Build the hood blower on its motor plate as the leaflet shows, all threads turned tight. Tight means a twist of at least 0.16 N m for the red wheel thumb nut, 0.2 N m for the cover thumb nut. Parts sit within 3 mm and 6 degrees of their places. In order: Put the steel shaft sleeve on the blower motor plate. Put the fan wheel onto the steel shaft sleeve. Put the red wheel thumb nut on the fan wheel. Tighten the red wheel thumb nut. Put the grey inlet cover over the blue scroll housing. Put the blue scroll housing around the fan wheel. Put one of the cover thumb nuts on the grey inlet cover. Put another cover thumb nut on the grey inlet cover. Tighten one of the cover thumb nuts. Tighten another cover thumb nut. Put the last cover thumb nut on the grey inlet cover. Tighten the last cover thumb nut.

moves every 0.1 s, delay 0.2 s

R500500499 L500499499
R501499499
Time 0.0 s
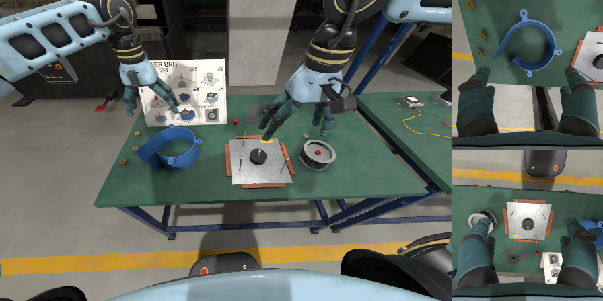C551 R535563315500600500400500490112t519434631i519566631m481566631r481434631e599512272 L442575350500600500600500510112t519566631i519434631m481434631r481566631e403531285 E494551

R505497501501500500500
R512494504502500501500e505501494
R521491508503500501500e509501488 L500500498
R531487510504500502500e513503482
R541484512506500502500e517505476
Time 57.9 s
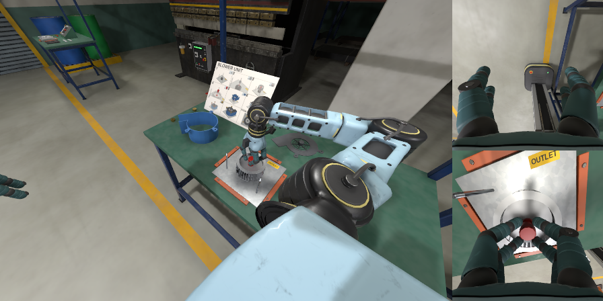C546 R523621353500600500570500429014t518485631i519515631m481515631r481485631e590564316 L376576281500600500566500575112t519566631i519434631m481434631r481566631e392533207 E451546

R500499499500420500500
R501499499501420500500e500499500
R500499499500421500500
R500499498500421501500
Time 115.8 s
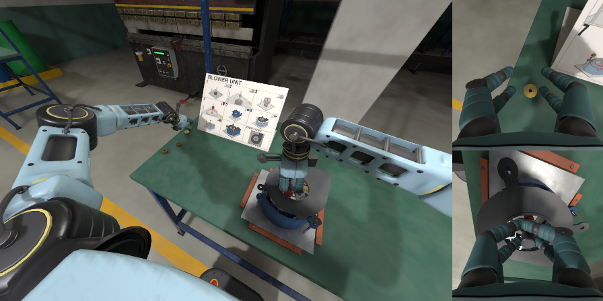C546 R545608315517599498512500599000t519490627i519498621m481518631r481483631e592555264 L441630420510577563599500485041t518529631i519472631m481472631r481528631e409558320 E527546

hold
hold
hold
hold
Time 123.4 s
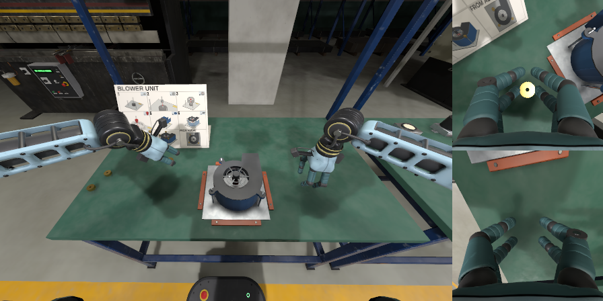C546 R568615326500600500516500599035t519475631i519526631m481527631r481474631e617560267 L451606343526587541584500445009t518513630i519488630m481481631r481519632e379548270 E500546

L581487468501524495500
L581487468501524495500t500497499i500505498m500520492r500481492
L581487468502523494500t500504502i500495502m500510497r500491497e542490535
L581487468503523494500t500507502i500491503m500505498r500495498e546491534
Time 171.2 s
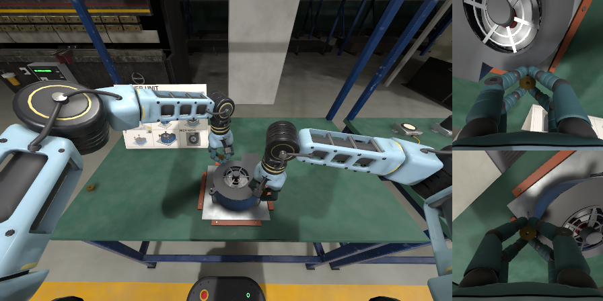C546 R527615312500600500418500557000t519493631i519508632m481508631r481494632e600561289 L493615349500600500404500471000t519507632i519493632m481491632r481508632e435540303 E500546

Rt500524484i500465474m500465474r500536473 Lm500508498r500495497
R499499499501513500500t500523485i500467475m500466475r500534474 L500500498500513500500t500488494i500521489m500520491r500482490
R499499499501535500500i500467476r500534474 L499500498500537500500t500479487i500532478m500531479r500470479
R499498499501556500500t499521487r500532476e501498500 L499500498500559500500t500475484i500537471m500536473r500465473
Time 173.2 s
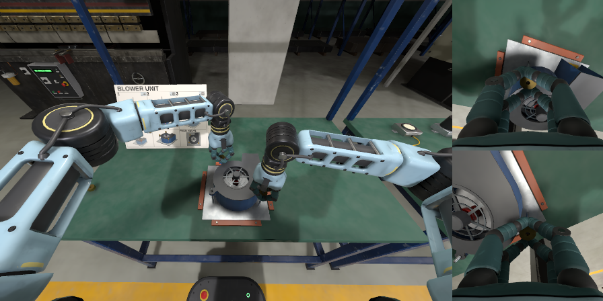C546 R527615312500600500581500442000t519496630i519505631m481505631r481498630e600563288 L493615349500600499599500516000t519500627i519493633m481501628r481508632e432550304 E500546

R499499500500577500500e497499502 L500500498500579499500
R499499500500577500500r500540461 L500500498500579499500t499477483r500455459
R500499500500577500500t499526481m500457460 L499500498500579500500
R500499500500576500500i500459461 L499500498500579500500
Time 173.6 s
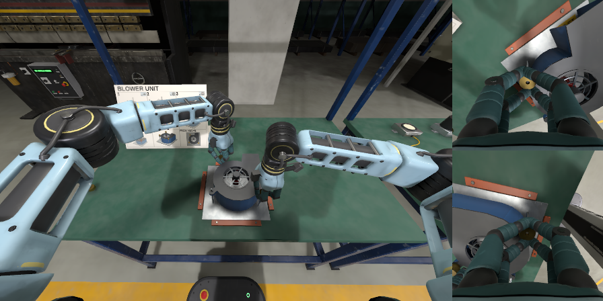C546 R527615312500600500499500400000t519499628i519505631m481506631r481498630e600563289 L493615350500600499567499426000t519499627i519492633m481501628r481508632e431551304 E500546

R500499499500576499500 L500500498500579500500
R500500499500576499500t499522485i500462466m500460465r500537467 L500500498500579500500t499481486i500543462m500532471r500459464
R500499499501577500500t499505496i500481486m500479485r500517487e500500500 L500500498500579499500t499498497i500523483m500513490r500478484
R500499499501564500500t499484502i500508498m500508498r500488499 L499500498500566500500t499519503i500494496m500485501r500506497
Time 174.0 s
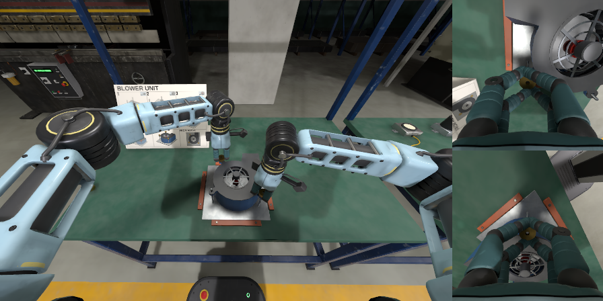C546 R527615312500600500424500435000t519499628i519506631m481506632r481498630e599564289 L493615349500600500486500401000t519499627i519492633m481501628r481508632e431552304 E500546

R499499498500541500500t499476503i500519500m500520500r500475502 L499499498500543500500t499526505i500482499m500473504r500516499
R499499499500520500500 Li500483500m500473505
Ri500517501m500514501r500479503 Lt500517503i500485501m500471506
Ri500508500r500490501 L501500499500503500500t500506500i500493500m500485501
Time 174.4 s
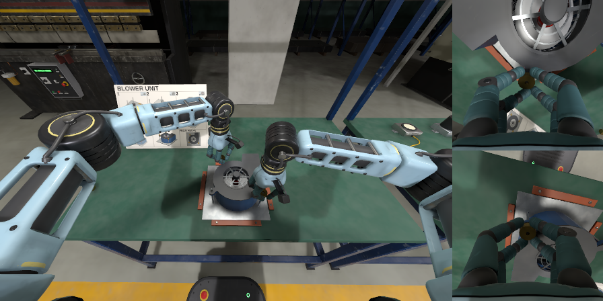C546 R527615312500600500401500485024t519479631i519518631m481519631r481483630e600564289 L493615349500600500434500425024t518520631i519481631m481485630r481519631e431553305 E500546

R500500499i500503500r500496500 Lt500502500m500495500r500503500
Lm500501500
R499499498500496500500 L499499499500496500500t500499500
R499499499500479500500 L499499499500478500500
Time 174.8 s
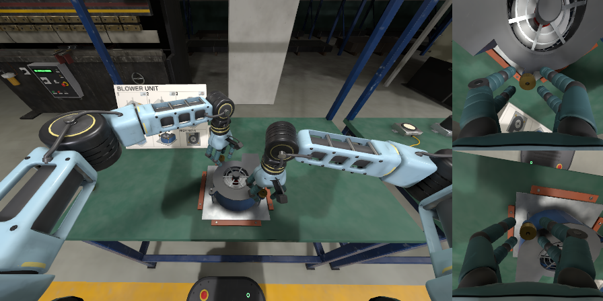C546 R527615312500600500401500487036t519474631i519526631m481525631r481474631e599564289 L493615349500600499432500427036t518526631i519474631m481472631r481525631e431553304 E500546

R499500499500458500500 L499499499500457500500i500501500
R499500500500443500500 L499499499500442500500
R498500500500435500500 L497499499500434500500e500496500
R496499500500433500500 L496499497500432500500
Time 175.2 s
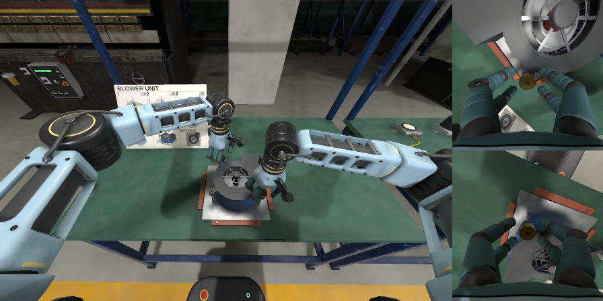C546 R527615312500600500408500460036t519474631i519526631m481526631r481474631e599564289 L493615349500600499455499411036t518526631i519474631m481474631r481525631e431553304 E500546

R494499499500432499500 L494499496500431500500
R491499498500432499500 L494499493500430500500
R490499496500432500500e492497506 L495499491500430500500
R491499493500431500500e493496505 L497499489500430500500
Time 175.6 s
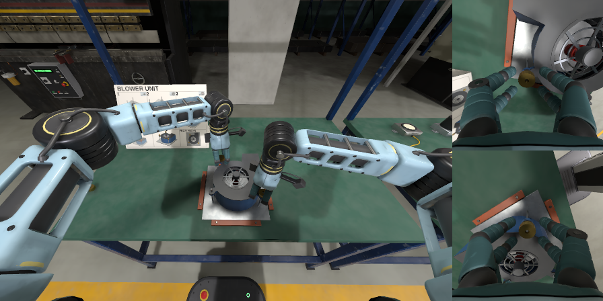C546 R525615312500600500460500409036t519474631i519526631m481526631r481474631e598564289 L491615349500600499529499404035t518525631i519475631m481474631r481526631e430552304 E500546

R493499490500431500500m500499500e497496503 L500499488500430500500t500499500i500501500m500501500r500499500e497492499
R498499489500431500500t500508498i500488497m500488497r500512497 L504499490500431500500t500493498i500511497m500511497r500490497
R502500489500435500500t500505500i500495500m500495500r500504500 L507499493500434500500t500495500i500505500m500505500r500495500
R503500492500453500500i500496500m500495500r500504500 L506499496500452500500t500495500i500505500m500505500r500495500
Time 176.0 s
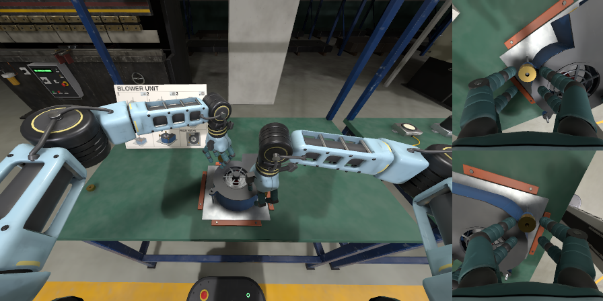C546 R523615310500600500544500410033t519475631i519525631m481524631r481475630e597562291 L491615346501600500592499461032t518524631i519476631m481476631r481524631e427549304 E500546

Rt500498501i500502501m500498501r500502501 L504500497499473500500t500502501i500498501m500503501r500498501
Rm500496500 Lr500497500
Rm500496500r500503501 Lm500504500r500496500
R499499499500499500500m500496500r500504500 L499499499500499500500m500505500r500496500
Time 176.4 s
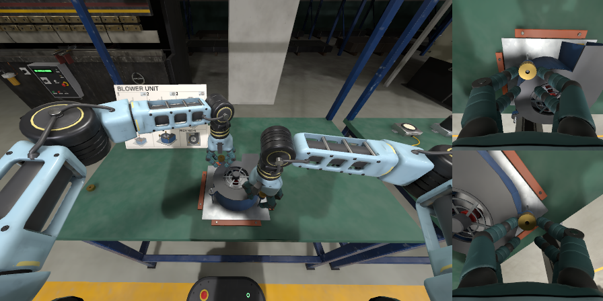C546 R524615308500600501575500434027t519478631i519521631m481519631r481480630e598562290 L493615345500600500600500501026t518521631i519479631m481481631r481519631e428548304 E500546

Ri500501500m500496500r500504500 Lm500505500r500496500
Rm500496500r500505500 Lm500505500r500496500
Rm500496500r500504500 Lm500505500r500496500
Rm500496500r500504500 Lm500505500r500496500
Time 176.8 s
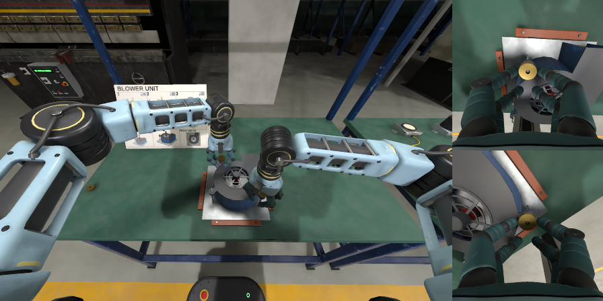C546 R524615308500600500576500435029t519477631i519522631m481514631r481484631e598562290 L493615345500600499600500503029t518523631i519478631m481486631r481515631e429549304 E500546

Rm500496500r500504500 Lm500505500r500496500
Rm500501500r500504500 Lm500505500r500496500
Rr500504500 Lm500505500r500496500
Rr500504500 Lr500499500
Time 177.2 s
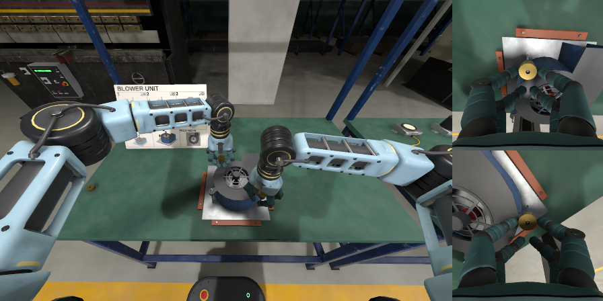C546 R524615308500600500576500435029t519477631i519523631m481510631r481489631e598562290 L493615345500600499600500503029t518523631i519478631m481492631r481510631e429549304 E500546

Rr500504500 Lt500486496i500520493m500517491r500483492
Rr500504500 Lt500495500i500505500m500502500r500496500
Rt500507498i500489497m500490496r500509496 Lt500496500i500501500
Rt500520492i500470487m500472484r500525483 Lt500492498i500513496m500513494r500488495
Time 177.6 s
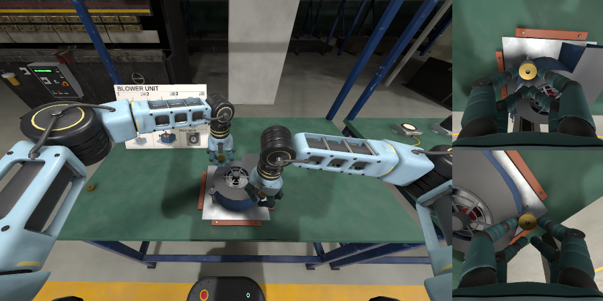C546 R524615308500600500576500435029t519477631i519523631m481512631r481493631e598562290 L493615345500600499600500503021t518519630i519482630m481496630r481507630e429549304 E500546

Rt500504500i500496500m500497500r500501500 Lt500479490i500532483m500530478r500471480
Rt500497501i500503501m500499502r500499502 Lt500469482i500545468m500542461r500459463
Lt500470482i500545467m500541461r500459463
Rm500497501 Lt500470483i500545467m500541461r500459463
Rt500502499i500496499m500496498r500504498 Lt500470483
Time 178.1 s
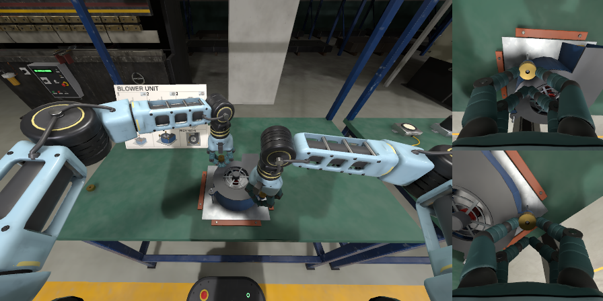C546 R524615308500600500576500435023t518480631i519519631m481509630r481495630e598562290 L493615345500600499600500503019t519517630i519482631m481497630r481506630e429549304 E500546

Rt500516494i500476490m500477487r500523486 Li500545466
Rt500527487i500460477m500463472r500537471
Rt500531483i500455468m500458462r500541461
R499499499500501500500m500459463 L499499499500501500500
R498499500500508500500 L498499499500508500500
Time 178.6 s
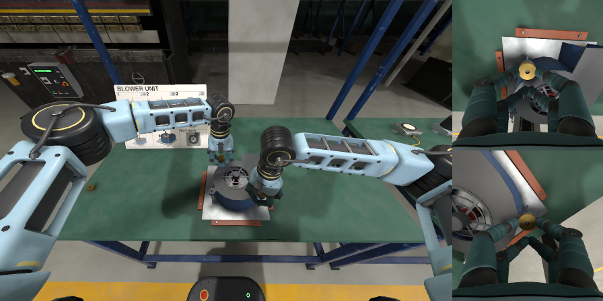C546 R524615308500600500576500435019t518482629i519517630m481506630r481497630e598563290 L493615345500600499600500503018t519517630i519483631m481497630r481506630e429549304 E500546

R497499501500517500500r500540462 L496499499500517500500
R497499502500523500500 L495499499501523500500
R496499502501526500500 L495499500501526499500
R497499502501527500500 L495499500500527499500
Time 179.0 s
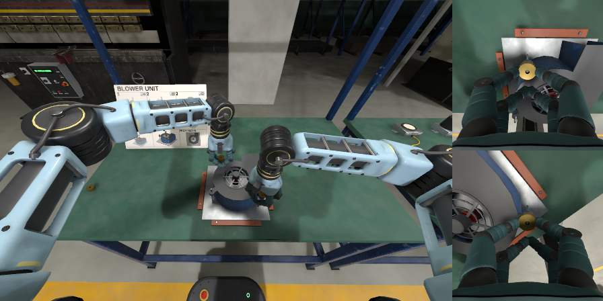C546 R523615309500600500572500430019t518483629i519517630m481506630r481497630e597563290 L492615345500600499600500496019t519517630i519482631m481497630r481506630e429549304 E500546

R497499503501527500500 L495499500500527500500
R497499503500527500500 L495499501500527500500
R497499503500527500500 L495499501500527500500
R498499503500527500500 L495499502500527500500
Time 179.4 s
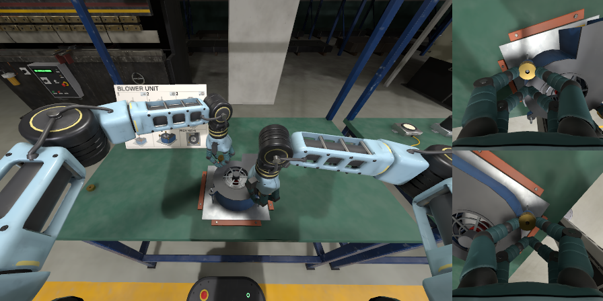C546 R523615310500600500548500413019t518483629i519517630m481506630r481497630e597563291 L491615345500600499595500468019t519517630i519482631m481497630r481506630e427549304 E500546

R498499503500527500500 L496499502500527499500
R498499503500527500500 L496499502500527499500
R499499503500527499500 L496499502500528499500
R499499503501527499500e498497502 L496499503501528500500
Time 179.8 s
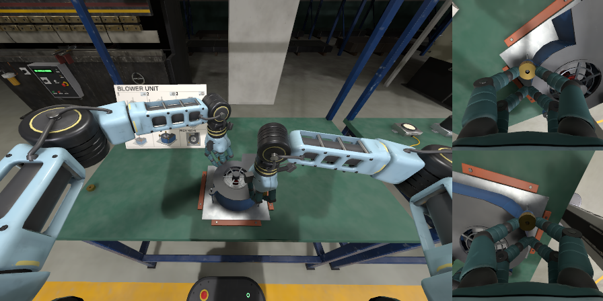C546 R522615311500600500521500402019t518482629i519517630m481506630r481497630e596564292 L490615346500600499581500442019t520517630i519482631m481497630r481506630e427550304 E500546

R499499504501528500500 L497499503501528500500
R500499504501528500500 L497499503500528500500
R503499503500526500500 L498499503500527500500
R504499502500519500500 L501499503500519500500i501543467
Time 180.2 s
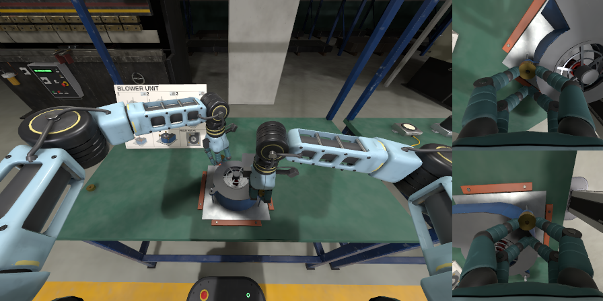C546 R522615313500600500487500401017t517483629i519516630m481506630r481497630e595563292 L489615347500600500557500418019t520518630i519483631m481497630r481506630e426551304 E500546

Ri499460470 Li501541468
L504499500i501541469
Li501541469
Li501541469
